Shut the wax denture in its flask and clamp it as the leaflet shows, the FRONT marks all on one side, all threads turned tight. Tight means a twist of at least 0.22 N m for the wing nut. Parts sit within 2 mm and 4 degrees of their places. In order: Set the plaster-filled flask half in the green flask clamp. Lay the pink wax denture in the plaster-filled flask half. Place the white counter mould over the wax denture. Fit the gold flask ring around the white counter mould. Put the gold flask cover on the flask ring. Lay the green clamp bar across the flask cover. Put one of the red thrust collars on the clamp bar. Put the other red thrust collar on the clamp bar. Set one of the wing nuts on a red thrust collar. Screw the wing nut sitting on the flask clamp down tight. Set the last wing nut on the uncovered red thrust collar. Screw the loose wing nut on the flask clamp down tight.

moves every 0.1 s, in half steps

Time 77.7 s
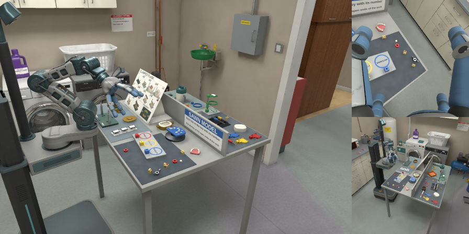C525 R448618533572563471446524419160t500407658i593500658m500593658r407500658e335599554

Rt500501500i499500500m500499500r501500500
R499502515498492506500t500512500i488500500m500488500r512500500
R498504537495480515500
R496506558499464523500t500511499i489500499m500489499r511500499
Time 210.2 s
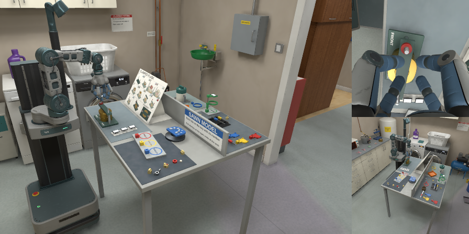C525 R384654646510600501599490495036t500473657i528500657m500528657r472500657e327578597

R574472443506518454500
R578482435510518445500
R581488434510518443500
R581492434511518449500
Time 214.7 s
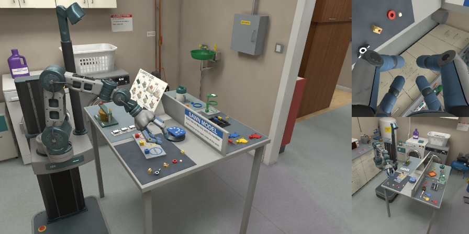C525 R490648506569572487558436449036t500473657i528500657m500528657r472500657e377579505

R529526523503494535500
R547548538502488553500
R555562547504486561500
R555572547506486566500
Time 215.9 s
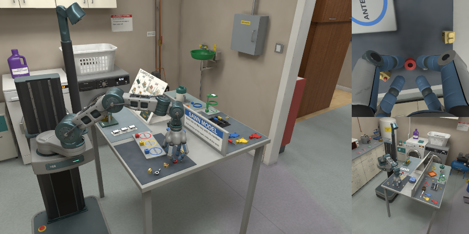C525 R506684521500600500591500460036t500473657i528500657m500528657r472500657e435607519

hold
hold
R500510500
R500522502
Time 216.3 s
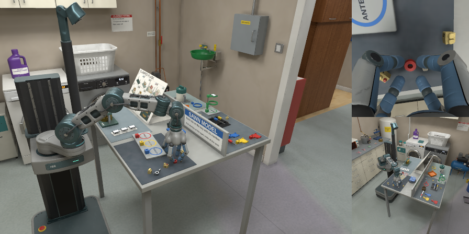C525 R506685521500600500591500459036t500473657i528500657m500528657r472500657e434607519

R500526502
R500522500
R498514500
hold
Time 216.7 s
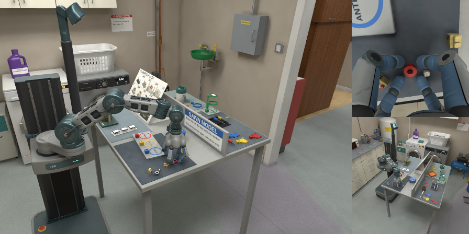C525 R505689521500600500591500459036t500473657i528500657m500528657r472500657e435609519

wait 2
Rt500504500i496500500m500496500r504500500
hold
Rt500505500i496500500m500496500
Rt500504500i496500500m500496500r504500500
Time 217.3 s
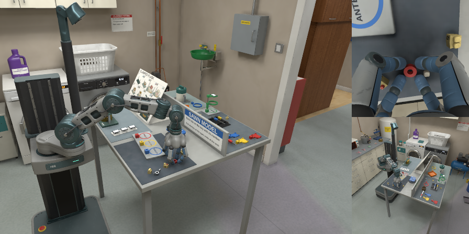C525 R505689521500600500591500460029t500477657i524500657m500524657r475500657e435609519

Rt500504500i496500500m500496500r504500500
Rt500504500i496500500m500496500r504500500
Rt500504500i496500500m500496500r504500500
Rt500504500i496500500m500496500r504500500
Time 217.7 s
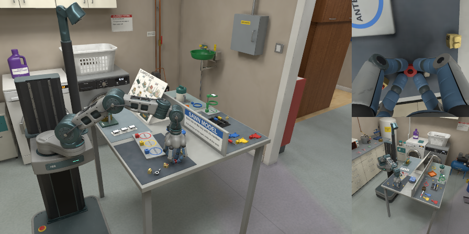C525 R505689521500600500591500459020t500481658i519500657m500520658r480500657e435609519

Rt500499500i496500500m500501500r504500500
Rt500501499i499500499m500498499r501500499
Rt500502499i499500499r502500499
Rm500497499r501500499
hold
Rr502500499
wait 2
R500488500
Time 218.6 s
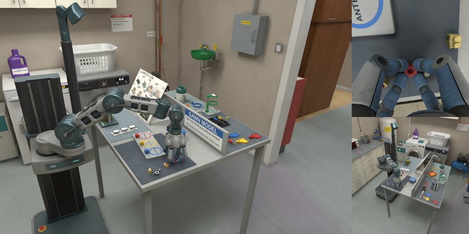C525 R505689521500600500591500459019t500482657i519500657m500520657r480500657e435608519

R500474500
R500460500500500498500
R496452499501500496500
R484430499500500490500
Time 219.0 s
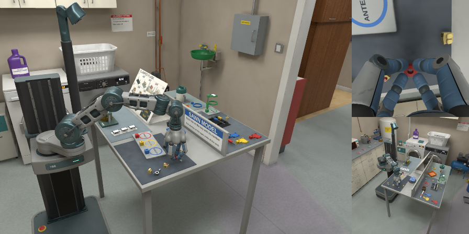C525 R505682521501600500591499460019t500482657i519500657m500520657r480500657e433606518

R469412503499500480500
R450410506498500463500
R436420508496502449500
R419428509497502443500
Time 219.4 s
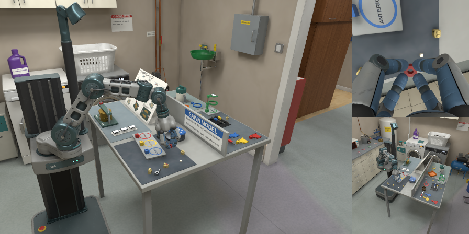C525 R499667522521598499589480459019t500482657i519500657m500520657r480500657e410588515

R405436509497502445500
R397444510499502457500
R397452512500502474500
R409464512501500482500
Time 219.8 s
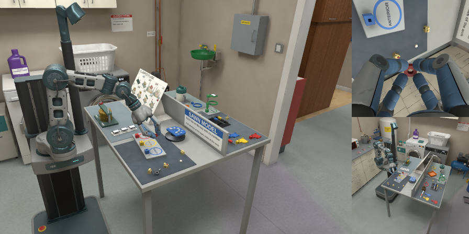C525 R480653524555584496575449459019t500482657i519500657m500520657r480500657e375578507

R428476509499500480500
R455488505498500486500
hold
R500502502500500500500
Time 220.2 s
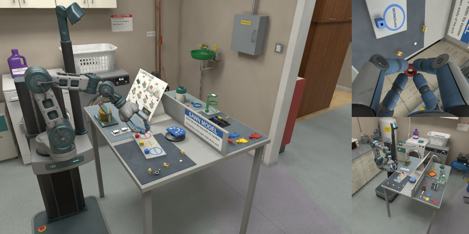C525 R467648526565576496568440459019t500482657i519500657m500520657r480500657e363579500

hold
hold
B499500500
B492500501
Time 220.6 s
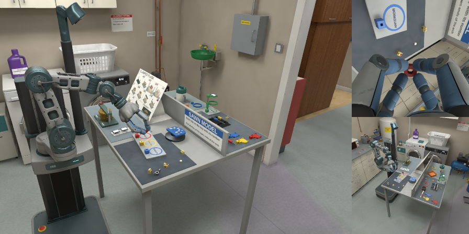C525 R467648526565576496568440459019t500482657i519500657m500520657r480500657e363579500

B481500504
B469500507
R497498504 B459500510
B450499512
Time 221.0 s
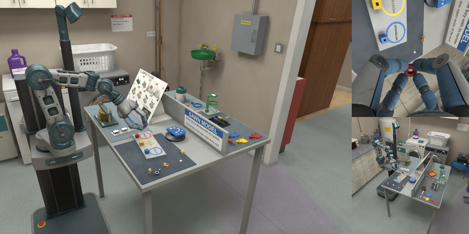C525 R462648539565576497569440460019t500482657i519500657m500520657r480500657e358579512

B443499514
B438499513
B436499512
B436499513
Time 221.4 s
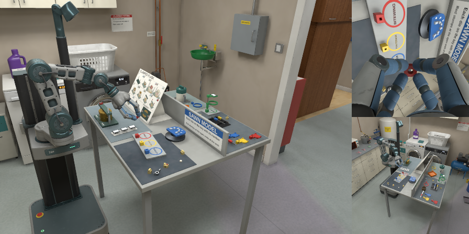C525 R448648567565576500571440463019t500482657i519500657m500520657r480500657e346579535

B439499513
B443499512
B450499510
B459500508
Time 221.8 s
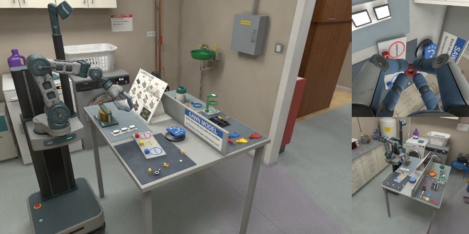C525 R435648594565576502572440466019t500482657i519500657m500520657r480500657e334579558

B469500506
B481500504
B492500503
hold
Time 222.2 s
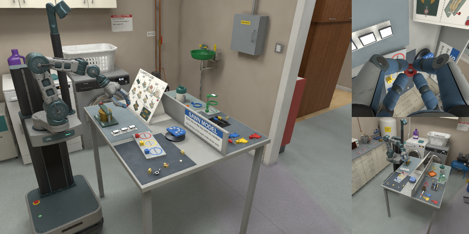C525 R429648603565576503572440467019t500482657i519500657m500520657r480500657e329579566

hold
hold
hold
hold
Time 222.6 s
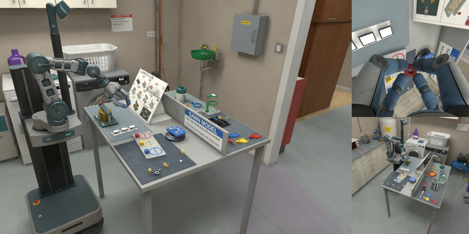C525 R430648603565576503573440467019t500482657i519500657m500520657r480500657e329579566

R481500509499498512500
R461502520496496524500
R440502531494492536500
R427504538494490546500
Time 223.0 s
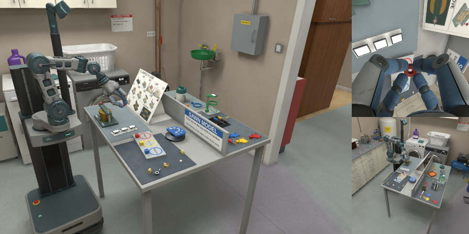C525 R422649606553585503582451470019t500482657i519500657m500520657r480500657e330579566

R420506540491490554500
R420512542492490558500
R422516541495490557500
R428522536496490551500
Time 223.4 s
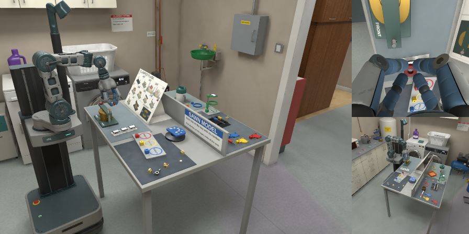C525 R405651615517599501596484478019t500482657i519500657m500520657r480500657e336579572

R450530524497492534500
R474534511499496518500
R489524503
hold
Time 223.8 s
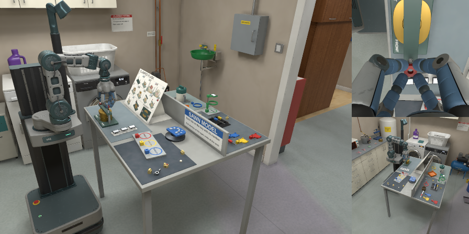C525 R397657618500600500598500482019t500482657i519500657m500520657r480500657e340578576

hold
hold
R500502500
R500506500
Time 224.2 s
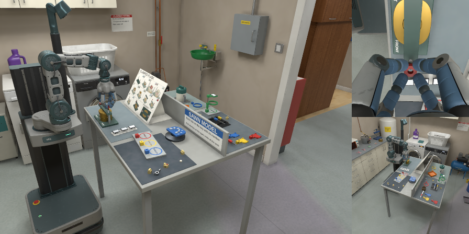C525 R397657618500600500598500482019t500482657i519500657m500520657r480500657e340578576

R500512500
R500514500
R500510500
hold
